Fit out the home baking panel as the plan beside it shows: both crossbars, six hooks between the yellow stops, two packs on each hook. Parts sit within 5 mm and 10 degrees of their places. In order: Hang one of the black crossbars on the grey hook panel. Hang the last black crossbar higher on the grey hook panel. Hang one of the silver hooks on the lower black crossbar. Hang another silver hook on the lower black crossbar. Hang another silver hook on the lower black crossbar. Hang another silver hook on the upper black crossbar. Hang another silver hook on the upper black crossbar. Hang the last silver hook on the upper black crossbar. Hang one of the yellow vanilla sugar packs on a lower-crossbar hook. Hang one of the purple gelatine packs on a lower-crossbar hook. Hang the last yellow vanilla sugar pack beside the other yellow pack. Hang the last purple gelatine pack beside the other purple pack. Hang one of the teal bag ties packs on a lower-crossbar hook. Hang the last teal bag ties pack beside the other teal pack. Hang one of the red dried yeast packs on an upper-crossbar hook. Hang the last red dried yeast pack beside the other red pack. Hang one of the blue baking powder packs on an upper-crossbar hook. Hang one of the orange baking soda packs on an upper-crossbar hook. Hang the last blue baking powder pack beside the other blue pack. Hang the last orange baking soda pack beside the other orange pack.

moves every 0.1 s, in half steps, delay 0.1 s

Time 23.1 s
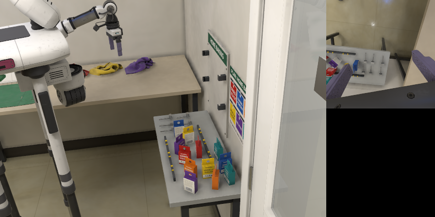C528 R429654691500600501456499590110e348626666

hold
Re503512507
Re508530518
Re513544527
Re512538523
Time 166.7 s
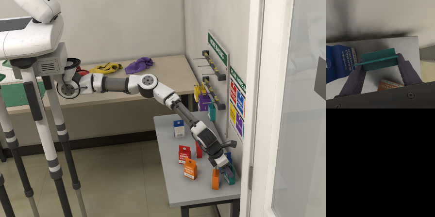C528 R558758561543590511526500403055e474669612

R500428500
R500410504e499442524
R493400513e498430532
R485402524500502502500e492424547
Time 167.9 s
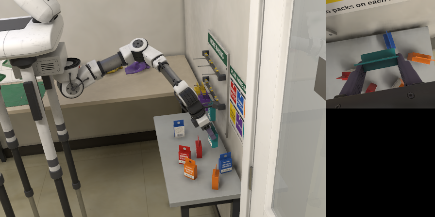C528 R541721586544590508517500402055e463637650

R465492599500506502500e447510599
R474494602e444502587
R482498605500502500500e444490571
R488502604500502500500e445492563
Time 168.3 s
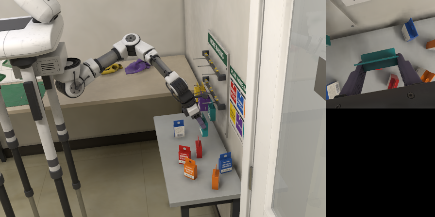C528 R534719607544590506513500401055e452637669

R494506605e448500556
R503510606e452506550
R504510602e455506544
R505510594e460508537
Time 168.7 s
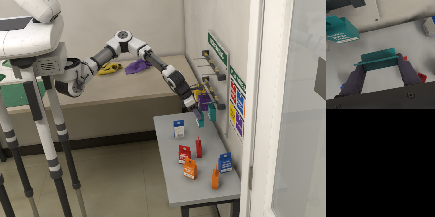C528 R532720629544590505512500401055e441637681

R505506572e471508528
R504506550e480508518
R503502526e489502509
hold
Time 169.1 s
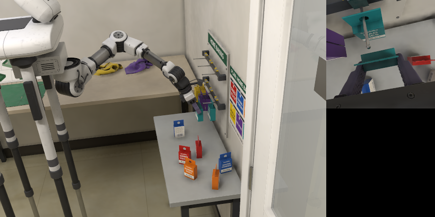C528 R533721644544590505512500401055e434639687

hold
hold
R510502501
R523502503
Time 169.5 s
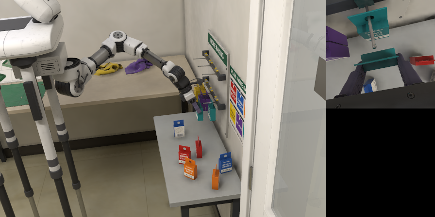C528 R533721645544590506512500401055e434639687

R531502504
R532502502
R530506502
R525508503
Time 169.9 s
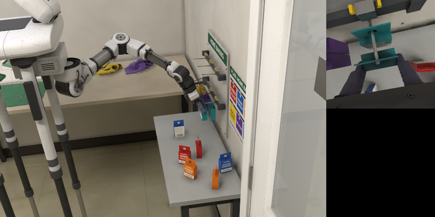C528 R539722646544590506512500401055e437641686

R514506502
hold
hold
hold
R500500500500502500519
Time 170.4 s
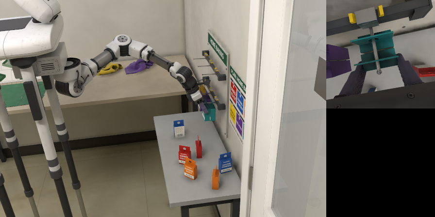C528 R541723647544590506512500401055e439643685

hold
hold
hold
hold
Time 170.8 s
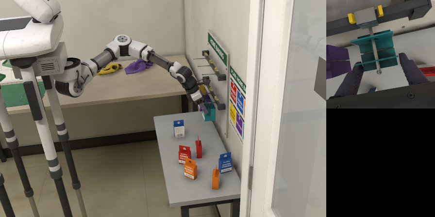C528 R542723647544590505511500401072e439643685

hold
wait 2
R482498498e490484503
R463496494
R450498484
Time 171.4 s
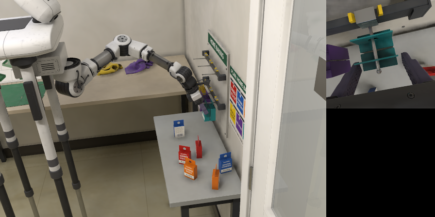C528 R541723647544590505511500401074e439642685

R450508468500502498500
R460528448500504498500
R474544431500506496500
R480554418500508496500e536522478
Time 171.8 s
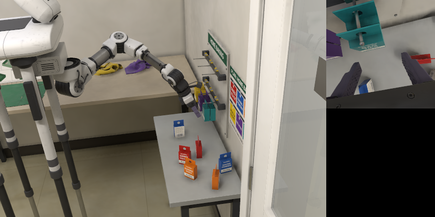C528 R531725640545589505510500401074e435640687

R482556416502508496500e539528475
R482552418501508494500e537532475
R483548425499508494500
R487536443500506496500
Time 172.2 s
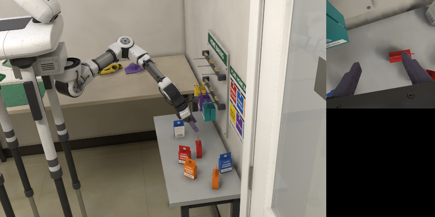C528 R528736623549587503505501400074e443646682

R491526461500504498500
R496512480
R497504492
hold
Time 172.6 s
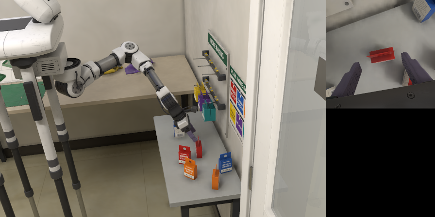C528 R526742614551586501502500400074e447651679

R500500500
R502502500
R506516501
R510530501
R512544501
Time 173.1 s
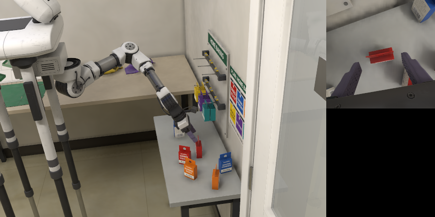C528 R526742614551586501502500400074e448652679

R514550500
R516550500
R514548500
R512538501
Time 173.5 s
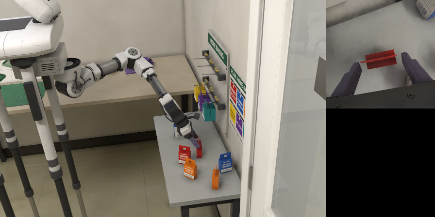C528 R529753614550586501502500400074e450660677

R510528501
R504516500
hold
hold
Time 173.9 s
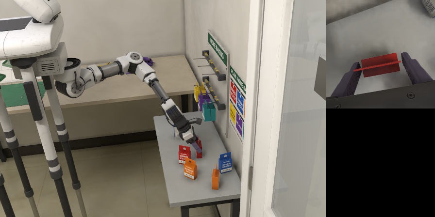C528 R531759614550586501502500400074e452664676

R500498500500500500479
hold
hold
hold
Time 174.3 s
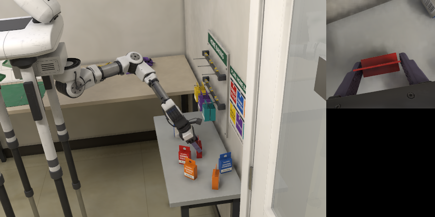C528 R531759614551586501502500400060e452664676

hold
hold
R500500500500500500497
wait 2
R494480499
R486458500
R478430505e484446516
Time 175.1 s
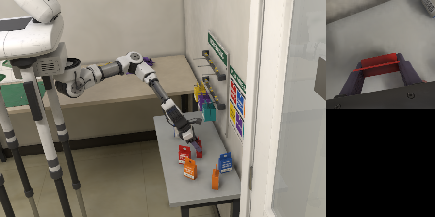C528 R531758614550586501502500400055e451664676

R473414511e474428521
R480410535500498500500
R489418558
R499426579500498500500
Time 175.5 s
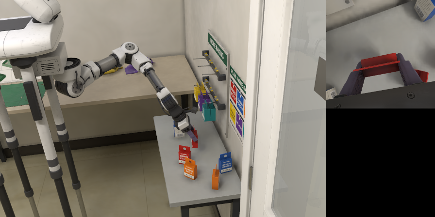C528 R526742617551586501502500400055e446651681

R504434586500498500500
R507440592500496500500
R509440590500496500500e440472535
R507440590e440492537
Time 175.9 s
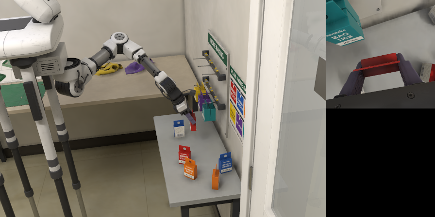C528 R526727634551586502504500400055e434640688

R507440590500496500500
R507440592
R507438590500496500500e450494524
R507438590e455512526
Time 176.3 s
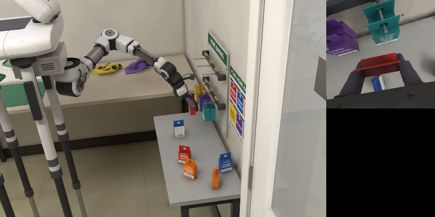C528 R527715653550586503506500400055e422637694

R507440590500498500500
R507442592500496500500
R507440590
R507438590502496500500e478490505
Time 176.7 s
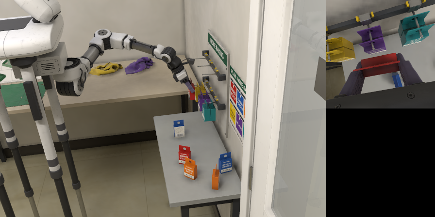C528 R527702672550586504508500400055e413638698

R507438590e482488502
R506440586500496500500e488492501
R505446580e494496501
R506458564500498500500e498494498
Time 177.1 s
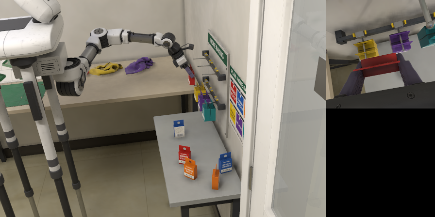C528 R528691688550587505510500401055e409636699

R503472544e500496498
R501486522e502500500
hold
hold
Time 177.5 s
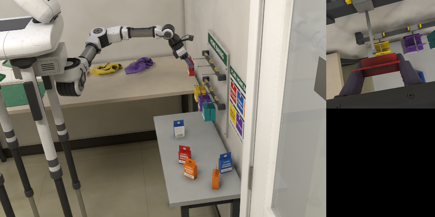C528 R529683700549587506511500401055e408636699

hold
hold
R514500500500498500500
R529500503
R539502503
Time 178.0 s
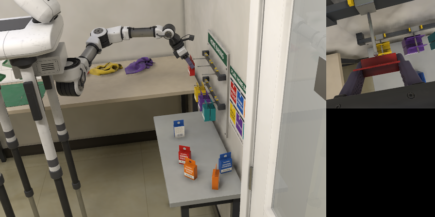C528 R529683701550587506512500401055e409636699

R541502505
R545502505
R547504504e550506480
R543508503
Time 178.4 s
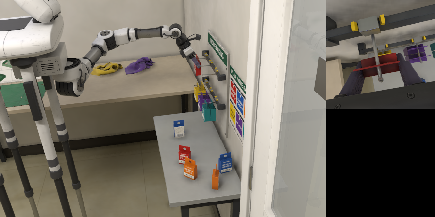C528 R539683702549587506512500401055e418639696

R533508504502500500500
R518506502
hold
hold
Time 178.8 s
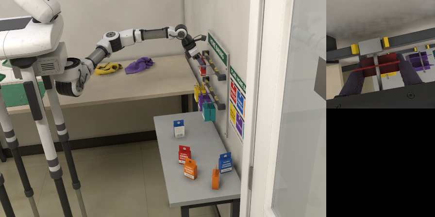C528 R545685702549587506512500401055e425640693

hold
R500500502500500500519
hold
R500500500
hold
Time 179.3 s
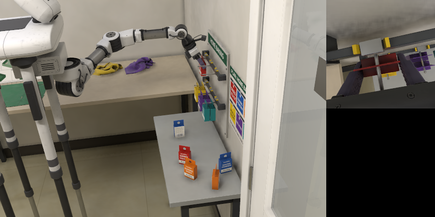C528 R545685702549587506512501401060e426640693

hold
hold
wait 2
R477496497
R455496491500498500500
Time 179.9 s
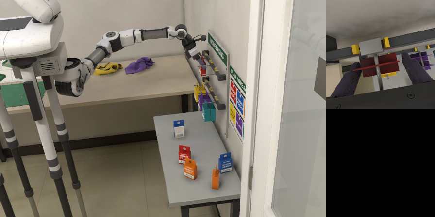C528 R545685702549587506512500401074e426640693

R445500478500494502500e448476518
R449512460498490502500e457472511
R460532434498484504500e475488507
R470548417498476504500e496504502
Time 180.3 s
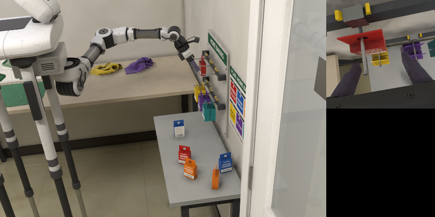C528 R534686696548587509518501402074e416636696

R477554406498474504500
R477554406500472504500
R475552404500472504500e531500486
R474552402500472502500e539518487
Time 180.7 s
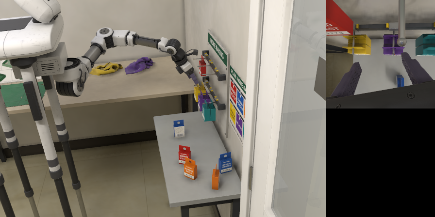C528 R529697677543588518536501407074e417636696

R475552404500472502500
R475552404500472502500
R477550406500472500500
R477552404502472500500e562510462
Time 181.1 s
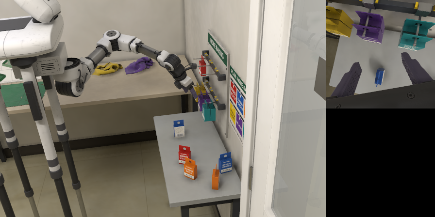C528 R525708657538589526553502416074e426638692

R475552404502472500500e569514454
R475552404502472500500e571520449
R475554404502472498500e572526443
R475552404503474496500e571530437
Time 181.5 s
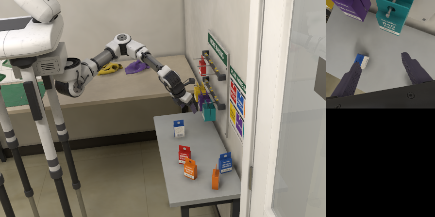C528 R520718637533588534569502428074e440642683

R475552404504474498500e572534427
R477550406504472498500e569536421
R477550404503472496500e566538414
R475552406505474493500e560530408
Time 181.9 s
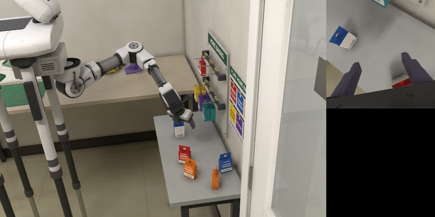C528 R516728619528586542580502441074e455648669

R475550408505474493500e553534405
R478546414505476495500e544540410
R482536430503482496500
R486526451502488496500
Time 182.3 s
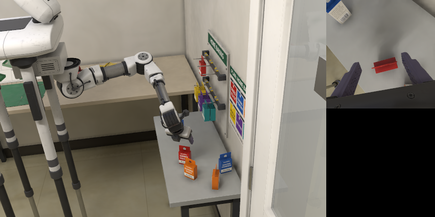C528 R511739598523583550591500458074e467656650

R493512477
R497504492500498500500
R500500500
hold
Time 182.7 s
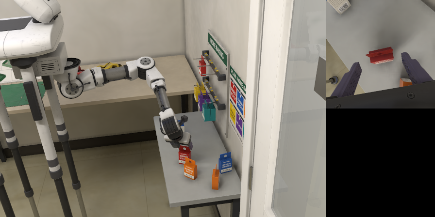C528 R509742594522583552592499462074e470660644

R500502502
R503514506
R505530511
R506544517
R508550517
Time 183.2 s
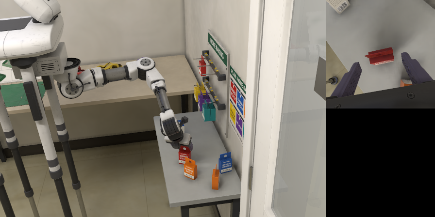C528 R510745595522583552592499462074e469662644

R508550517e500520500
R506548515
R506538513
R503528510
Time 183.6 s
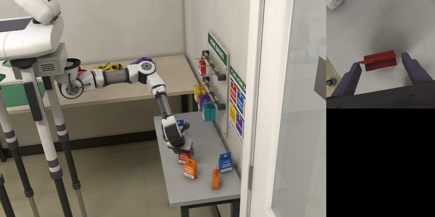C528 R511755598522583552592499462074e469667644

R503516506
hold
hold
R500500500500500500479
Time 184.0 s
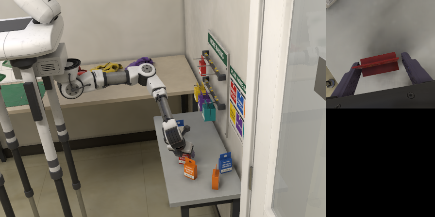C528 R512759600522583552592499462074e469669645

hold
hold
hold
hold
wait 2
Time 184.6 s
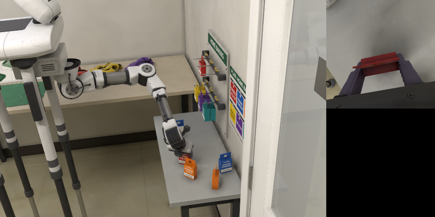C528 R512759600522583552592499462055e469669645

R500500500500500500497
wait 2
R500478500
R501456506
R505444526498506500500
R510442547496514502500
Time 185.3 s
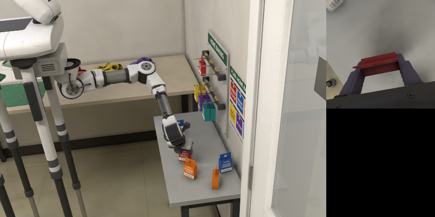C528 R512753601522583552592499461055e469667646

R514440569497520504500e468440572
R516440581497524504500e457436582
R516440587497526504500e448436585
R517442589497526504500e441444582
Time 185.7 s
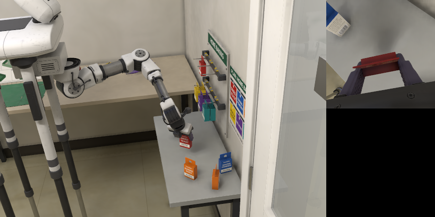C528 R515741615527585546585500448055e462655660

R517440589496526502500e433446580
R516442587496526502500e428448575
R516440587496526502500e425452567
R517440589498526500500e423456562
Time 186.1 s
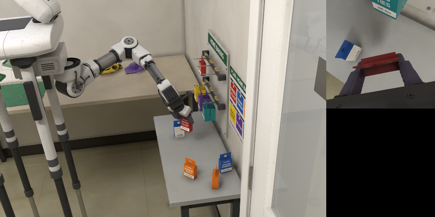C528 R518729634534586538574501433055e449644676

R517440589498528500500e422460556
R518440586498528500500e422484556
R518440586500528498500e422504556
R517442589500528498500
